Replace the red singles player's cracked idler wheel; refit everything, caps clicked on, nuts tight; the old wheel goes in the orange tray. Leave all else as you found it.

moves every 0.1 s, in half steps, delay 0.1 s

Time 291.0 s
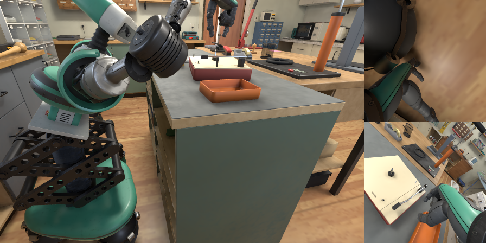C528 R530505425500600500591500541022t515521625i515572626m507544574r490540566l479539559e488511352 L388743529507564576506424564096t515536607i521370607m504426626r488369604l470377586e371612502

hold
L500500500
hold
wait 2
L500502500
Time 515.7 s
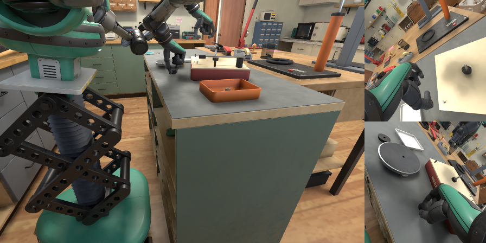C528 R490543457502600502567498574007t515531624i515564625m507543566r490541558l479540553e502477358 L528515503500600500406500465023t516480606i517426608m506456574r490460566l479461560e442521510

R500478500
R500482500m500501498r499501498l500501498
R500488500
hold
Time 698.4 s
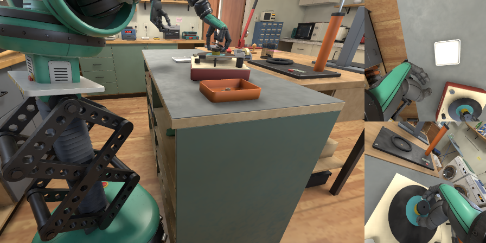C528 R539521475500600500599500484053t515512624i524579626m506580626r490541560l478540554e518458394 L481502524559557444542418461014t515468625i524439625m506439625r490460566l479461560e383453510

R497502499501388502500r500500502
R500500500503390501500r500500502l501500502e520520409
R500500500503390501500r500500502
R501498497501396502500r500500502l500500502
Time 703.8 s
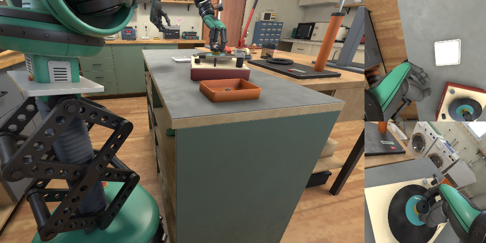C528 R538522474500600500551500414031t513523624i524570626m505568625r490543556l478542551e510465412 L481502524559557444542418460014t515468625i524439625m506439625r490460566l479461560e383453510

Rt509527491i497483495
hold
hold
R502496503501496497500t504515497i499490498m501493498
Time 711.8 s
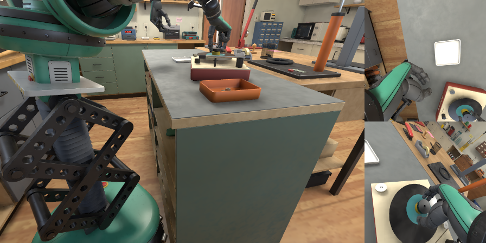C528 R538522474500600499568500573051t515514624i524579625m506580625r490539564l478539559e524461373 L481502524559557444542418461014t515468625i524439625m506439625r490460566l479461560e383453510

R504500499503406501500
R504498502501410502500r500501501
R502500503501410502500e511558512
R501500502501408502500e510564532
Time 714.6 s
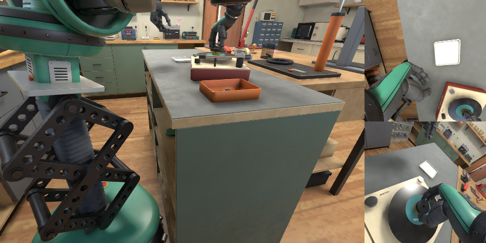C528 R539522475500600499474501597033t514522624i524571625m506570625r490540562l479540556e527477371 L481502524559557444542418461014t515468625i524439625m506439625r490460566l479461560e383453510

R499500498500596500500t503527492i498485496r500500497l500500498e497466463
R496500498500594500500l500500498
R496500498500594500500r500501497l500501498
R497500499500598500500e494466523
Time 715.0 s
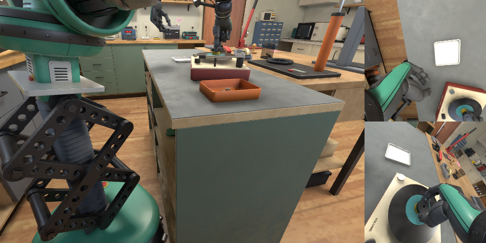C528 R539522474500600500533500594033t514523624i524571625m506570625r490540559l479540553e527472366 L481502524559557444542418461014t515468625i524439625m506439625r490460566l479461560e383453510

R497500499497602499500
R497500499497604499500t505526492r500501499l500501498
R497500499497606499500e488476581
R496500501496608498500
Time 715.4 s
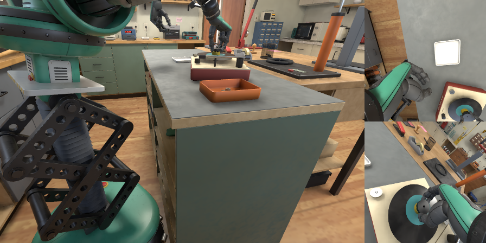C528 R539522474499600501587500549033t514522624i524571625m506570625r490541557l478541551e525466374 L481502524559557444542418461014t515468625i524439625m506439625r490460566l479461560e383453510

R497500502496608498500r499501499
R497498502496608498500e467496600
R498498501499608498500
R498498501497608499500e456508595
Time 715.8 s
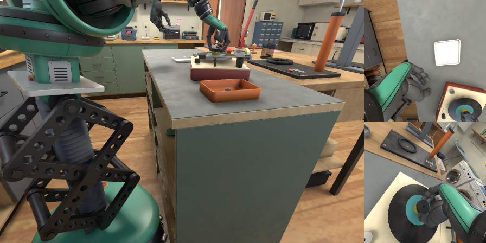C528 R538522474500600501597500474033t515522624i524571625m506570625r490542556l478542551e520464393 L481502524559557444542418460014t515468625i524439625m506439625r490460566l479461560e383453510

R498498501497608499500e445500593
R499496503499608498500e439506592
R498496504499590498500
R499496503500552500500
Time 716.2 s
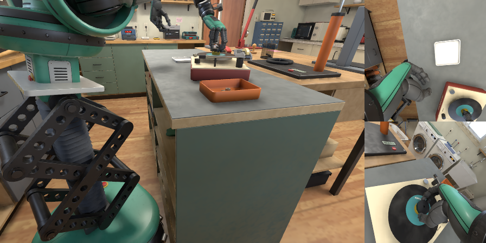C528 R538522474500600500552500415033t514522624i524571625m506570625r490542556l478542551e511465411 L481502524559557444542418461014t515468625i524439625m506439625r490460566l479461560e383453510

hold
hold
hold
R499496503500496500500t503516496i499491498m499492497r500501500
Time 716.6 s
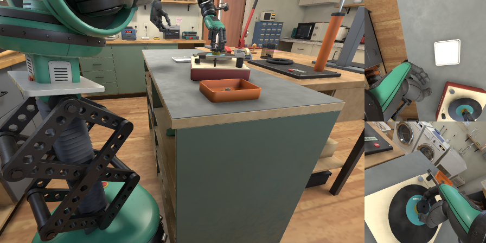C528 R538522474500600500540500408033t514522624i524571625m506570625r490542556l478542551e507468416 L481502524559557444542418460014t515468625i524439625m506439625r490460566l479461560e383453510

R501496502500490500500t500503500i500498500m500498500r500501500
R501496502500482500500t500499500i500501500m500501500r500499500
R500496500500470500500t500499500i500501500m501501500r500499500
R500498500498438501500t500499500i500502500m500502500e524470457
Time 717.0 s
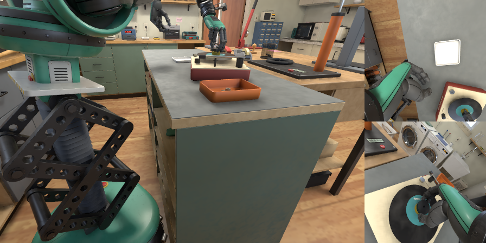C528 R538522475500600500548500412036t514521624i524572625m506572625r490542556l478542551e508467415 L481502524559557444542418461014t515468625i524439625m506439625r490460566l479461560e383453510

R500500500498406501500t500498500i500503500m500502500
R499500498500390500500t500493500i500507500m500507500r500499502l500499502e541462414
R498500497501386502500m500508500r500499503l500499503
R499500498501386502500m500506500r500499507l501498506e537480402
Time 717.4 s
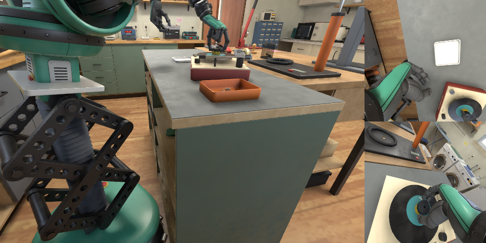C528 R538522475500600500596500471048t514515624i524578626m506579625r490541558l478541552e517459397 L481502524559557444542418461014t515468625i524439625m506439625r490460566l479461560e383453510

R499500498501388502500t500499500m500501500l501500504
R499500498501388502500r500500504l500500502
R499498498501386502500r500500502l500500502e526518403
R499500498503388501500t501500500r500500502
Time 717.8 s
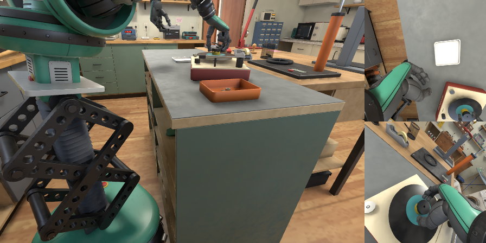C528 R538522475500600500591500540051t514514624i524579625m506580625r490540563l478540556e522459382 L481502524559557444542418461014t515468625i524439625m506439625r490460566l479461560e383453510

R500500500503392501500r500500502
R503502501501400502500l501500502e510532457
R504500502501406502500r500500501
R503498501503408501500
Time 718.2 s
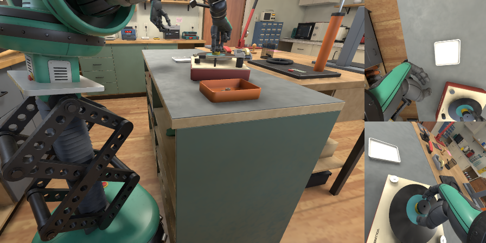C528 R538522474501600499538500592051t515514624i524579625m506580625r490540566l479540559e525465368 L481502524559557444542418461014t515468625i524439625m506439625r490460566l479461560e383453510

R503500501501410502500e510554510
R501500502501410502500e509564530
R500502500499400503500l500499500
R500502500501392502500
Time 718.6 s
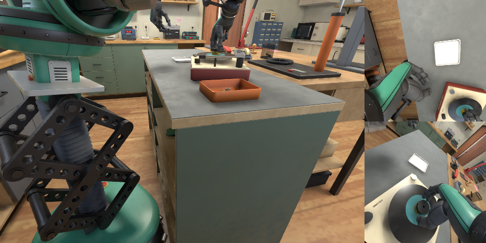C528 R539522475500600500474500597051t515514624i524579625m506580625r490540566l479540559e527475369 L481502524559557444542418461014t515468625i524439625m506439625r490460566l479461560e383453510

R499500503501386502500
R497498502500390500500
R496498501500426500500
R497500499500470500500
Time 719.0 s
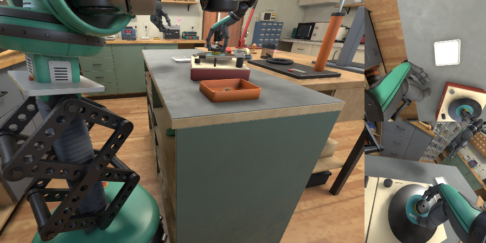C528 R538522475499600501414499551051t515514624i524579625m506580625r490540566l479539559e524481390 L481502524559557444542418461014t515468625i524439625m506439625r490460566l479461560e383453510

R501498497499494498500
hold
Rt500502500i499497500m500498500
Rt500505500i499495500m500495500
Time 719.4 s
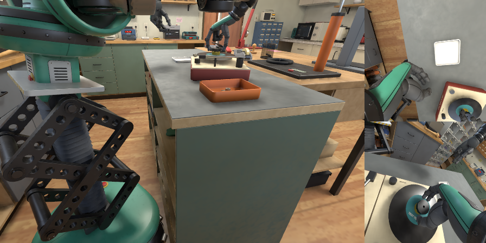C528 R538522475500600500411499546051t515514624i524579625m506580625r490540566l479539559e522480395 L481502524559557444542418460014t515468625i524439625m506439625r490460566l479461560e383453510

R501500502i500495500m500495500e498492497
R500500500500502500500t500505500i500495500m500495500
Rt500504500i500495500m500495500
R500500500500502500500t500504500i500495500m500495500
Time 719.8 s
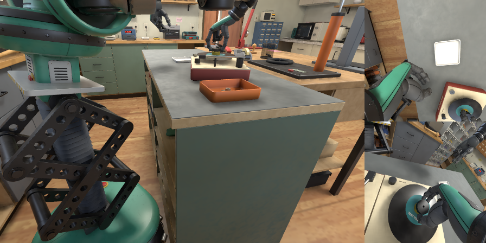C528 R538522475500600500411500546038t515520624i524573626m506573625r490540566l479539559e522480394 L481502524559557444542418461014t515468625i524439625m506439625r490460566l479461560e383453510

R500500500500502500500t500504500i500499500m500495500
Ri500497499m500498499
R502500499500506500500t501514497i499492498m500494497r500500498l500501498
R502500499500538500500t502525494i498487497m500489496r500500497l501500497
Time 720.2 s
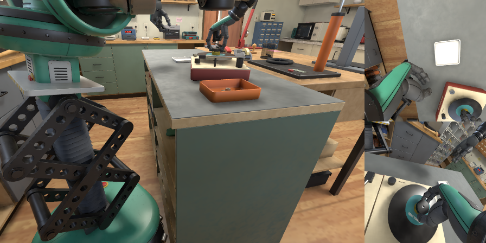C528 R538522475499600500412500548035t515520625i524571625m506571625r490540566l479539559e522480394 L481502524559557444542418461014t515468625i524439625m506439625r490460566l479461560e383453510

R501500497499576498500t502528491i498486496m500487495r500500497l501501497
R499500496500600500500t503528491i498484496m500487496r500500497l501501497e524488387
R499500496500608500500r500500497
R499500498500604500500r500500497l500500498
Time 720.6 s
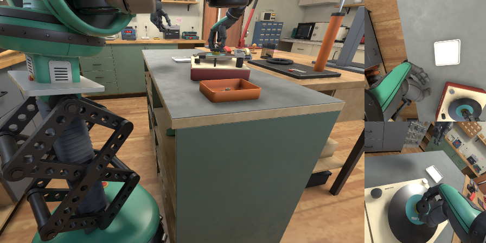C528 R539522475500600499450501587031t514524624i524571625m506569625r490540562l479540555e526479379 L481502524559557444542418461014t515468625i524439625m506439625r490460566l479461560e383453510

R497500499502598499500i498483496r500500497l500500498
R497500499502594499500e497466463
R496500498500594500500t506527492i498484496r500501497l500501498
R494500499498594501500
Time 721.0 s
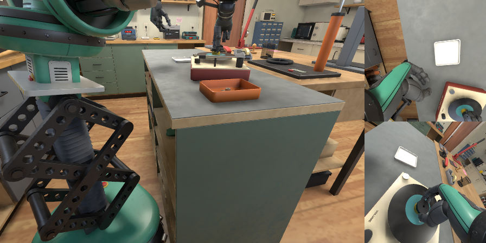C528 R539522474500600500518500598031t513523624i525570625m506569625r490540559l479540553e527473366 L481502524559557444542418461014t515468625i524439625m506439625r490460566l479461560e383453510

R496500501497598499500
R496500501499602498500t507528491r500501499l500501499e493468546
R496500501499606498500
R496500501497600499500
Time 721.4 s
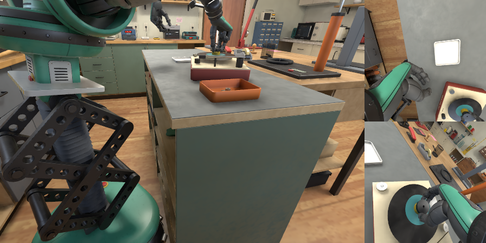C528 R539522474500600501578500563031t514523624i525570626m507569625r490541557l478542551e526467370 L481502524559557444542418460014t515468625i524439625m506439625r490460566l479461560e383453510

R497500502496562498500t507528491r499501499
R497500502497524499500
hold
hold
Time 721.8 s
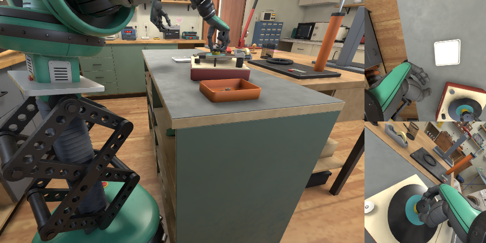C528 R539522474500600501595500530031t514523624i525570625m507569625r490542556l478542551e524465380 L481502524559557444542418461014t515468625i524439625m506439625r490460566l479461560e383453510

hold
R498500504499506498500
R499500503497542499500t508528491i497484495m499487496r500501500e488488542
R499500503498574501500
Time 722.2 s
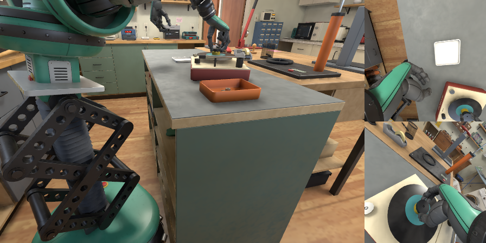C528 R539522474500600501598500519031t515523624i525570625m506568625r489542556l478542551e523464383 L481502524559557444542418460014t515468625i524439625m506439625r490460566l479461560e383453510

R499500503497560499500
R499500503499526498500
hold
hold
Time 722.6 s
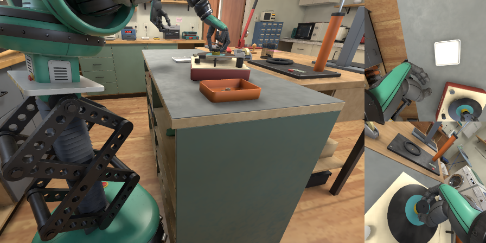C528 R538522474501600500600500492031t515522624i524570625m506568625r490543556l478542551e521464390 L481502524559557444542418461014t515468625i524439625m506439625r490460566l479461560e383453510

hold
hold
R499498503498544501500
R501498502498580501500e472506572
R501498504499564498500m500490497
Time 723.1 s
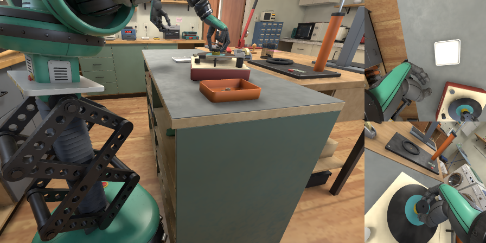C528 R538522474500600501598500482031t516522624i524569625m506567625r490543556l478542551e521464393 L481502524559557444542418460014t515468625i524439625m506439625r490460566l479461560e383453510

R499498503499526498500
R501498502
hold
Rt510529491m500489496
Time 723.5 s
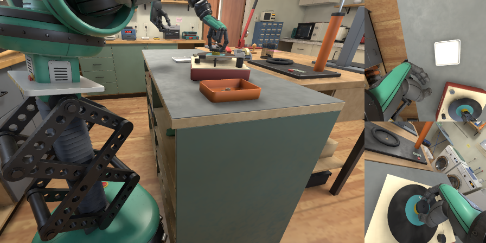C528 R538522474500600500590500456031t514522624i524569625m506568625r490543556l478542551e518465400 L481502524559557444542418461014t515468625i524439625m506439625r490460566l479461560e383453510

hold
hold
hold
R501500502500544500500e478498539
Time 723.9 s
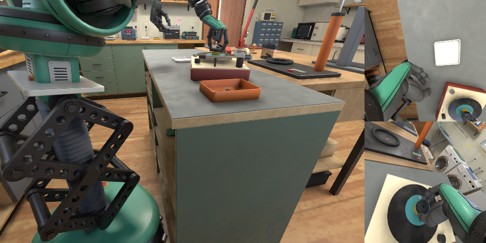C528 R538522474500600500590500456031t515522624i524569625m506568625r490543556l478542551e518465400 L481502524559557444542418461014t515468625i524439625m506439625r490460566l479461560e383453510

R501498502500580500500e456488566
R502498503499564498500
R502498503499526498500
hold
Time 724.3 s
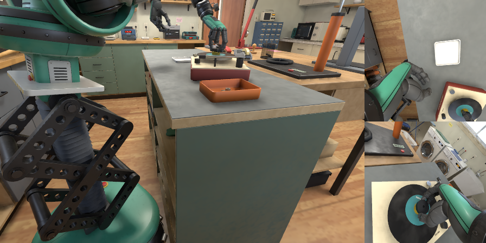C528 R538522474500600500567500426031t513523624i524569625m506568625r490543556l478542551e512464409 L481502524559557444542418461014t515468625i524439625m506439625r490460566l479461560e383453510

hold
hold
Rt512529491i497484496
hold
hold
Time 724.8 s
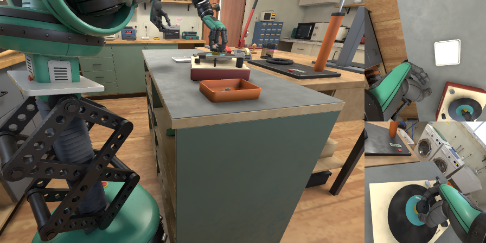C528 R538522474500600500567500426031t513523624i525569625m506568625r490543556l478542551e512464409 L481502524559557444542418461014t515468625i524439625m506439625r490460566l479461560e383453510

R503498501500498500500t506515497i498492498m500494498
R503498501500494500500t499500500i500500499m500500501
R503498501500484500500t500499500i500501500m500501500
R503498501500472500500t500499500i500502500m500502500
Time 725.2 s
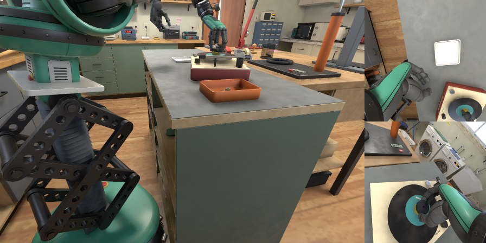C528 R538522474500600500569500427033t513521624i524570625m506568626r490543556l478542551e512464408 L481502524559557444542418461014t515468625i524439625m506439625r490460566l479461560e383453510

R503498501498438501500t501499499i500502500m500502499e521478457
R501500502498406501500t500499500i500503500m500503500
R500500500501390502500t501494500i500508500m500509500r500499502l501498502e535474409
R499500498501388502500t501493500r501497504l500499502
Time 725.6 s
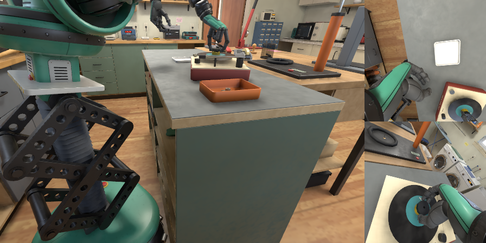C528 R539522475500600500592500461038t514518624i524573625m506571625r490543556l478542551e516460399 L481502524559557444542418461014t515468625i524439625m506439625r490460566l479461560e383453510

R499500498501386502500t501495500m501506500r500498506l501498506
R500498500501394502500t501499500r500499503l500500504e526510407
R499498498502432499500r500500502l500499502
R500496500r500500502l500500502
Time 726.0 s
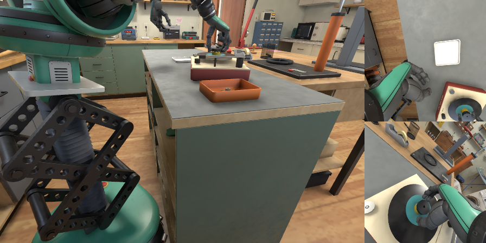C528 R539522474500600500589500545052t515513624i524579625m506580626r490540562l478540556e523460377 L481502524559557444542418461014t515468625i524439625m506439625r490460566l479461560e383453510

R498502501500496500500t500501500
R501500502r500500502
Rr500500502l500500501
Rr500500502
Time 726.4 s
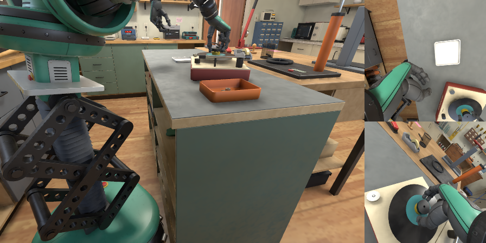C528 R538522475500600500587500549051t515513624i524580625m507580626r490540564l478540558e523460377 L481502524559557444542418461014t515468625i524439625m506439625r490460566l479461560e383453510

Rl501500501
R501498497
Rl501499501
hold
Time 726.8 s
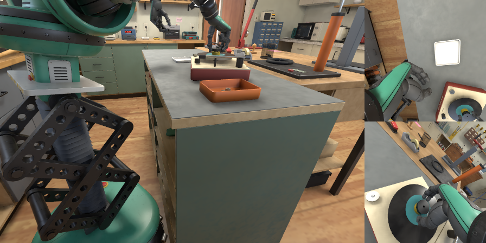C528 R539522474500600500587500549051t515514624i524580625m507580626r490540566l479540559e523460376 L481502524559557444542418461014t515468625i524439625m506439625r490460566l479461560e383453510

hold
R499498498t500505500i499495500m500494500
hold
R500498500500502500500t500505500i500495500m500494500
R500500500t500504500i500495500m500494500
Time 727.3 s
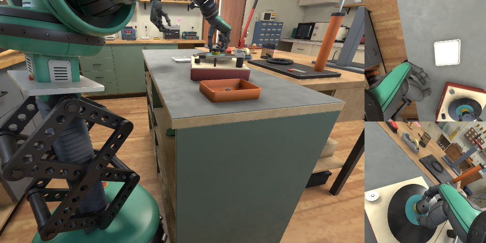C528 R539522474500600500587500549044t515517624i524576625m507575626r490540566l479539560e523460376 L481502524559557444542418461014t515468625i524439625m506439625r490460566l479461560e383453510

Rt500504500i500495500m500494500
R499500498500502500500t500500501i500495500m500494500
Rt500501500i500499500m500499499
R500500500500504500500t501512498i499495499m500495498r500500499l500501499
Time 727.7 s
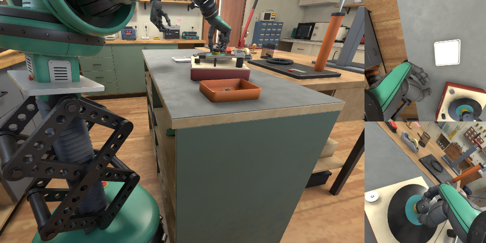C528 R539522474500600500588500548036t515519625i524572626m507570626r490540566l479539560e523460377 L481502524559557444542418461014t515468625i524439625m506439625r490460566l479461560e383453510

R499500498500514500500t502523494i499490497m499490496r500500497l500500497
R499498498500522500500t503529491i498486496m499486495
R500498500500518500500t504527492r500500497l501500497
R500498500t506528491i498485496m499484494r500500497
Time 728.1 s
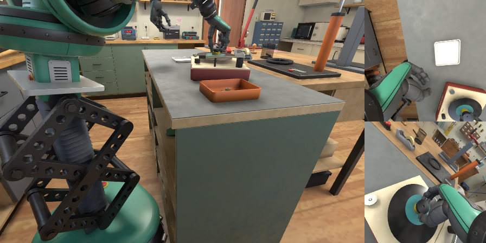C528 R539522474500600500592500538032t512522624i524570625m506569625r490540563l479539557e523460379 L481502524559557444542418461014t515468625i524439625m506439625r490460566l479461560e383453510

Rl501501498
Rr500500497l500500498
hold
Rt508528492r500501497l500500498
hold
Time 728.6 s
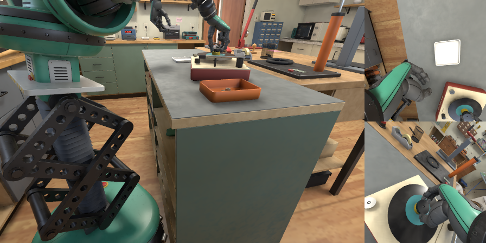C528 R539522474500600500593500537032t512522624i525570625m506569625r490540560l479539554e523460379 L481502524559557444542418461014t515468625i524439625m506439625r490460566l479461560e383453510

Rt509528491r500501498l500501498
R499498498500508500500
R499498498500544500500
R499498498500576500500t509529491i497485496m500485495r499501499l500501499e479486568
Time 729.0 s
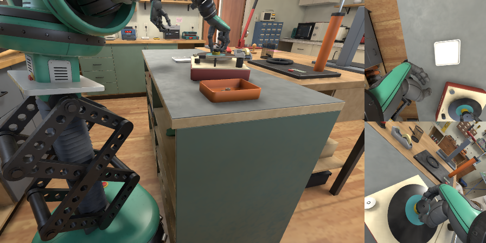C528 R539522474500600500593500536032t513522624i525570625m506568625r490541557l479540552e523460379 L481502524559557444542418461014t515468625i524439625m506439625r490460566l479461560e383453510

R500498500499562498500
hold
Rt511529491r500502499l500501500
R501498497500502500500
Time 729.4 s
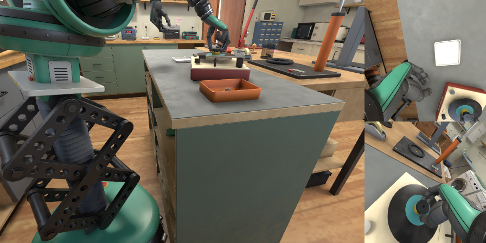C528 R538522474501600500600499500032t511522624i525570625m507569626r490542556l478541551e520458389 L481502524559557444542418461014t515468625i524439625m506439625r490460566l479461560e383453510

hold
R500498500
Rt512529491m499485494
hold
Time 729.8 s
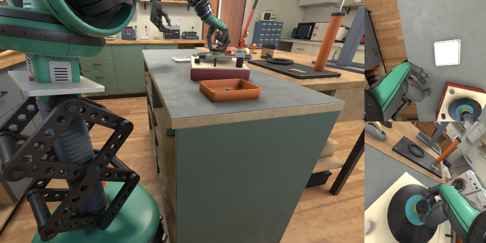C528 R538522474501600500600499500032t512522624i525570625m507569626r490543556l478542551e520458389 L481502524559557444542418461014t515468625i524439625m506439625r490460566l479461560e383453510

R500498500500510500500
R502498499500546500500t513530491
R500498500500576500500
R500498500500562500500
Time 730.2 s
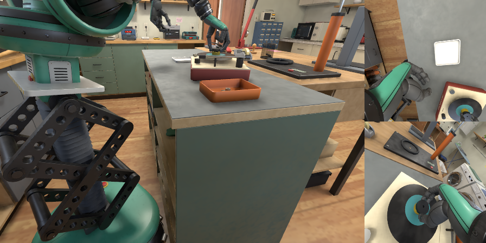C528 R538522474500600500598500481032t513521624i525569625m507568625r490543556l478542551e519458392 L481502524559557444542418460014t515468625i524439625m506439625r490460566l479461560e383453510

hold
hold
hold
hold
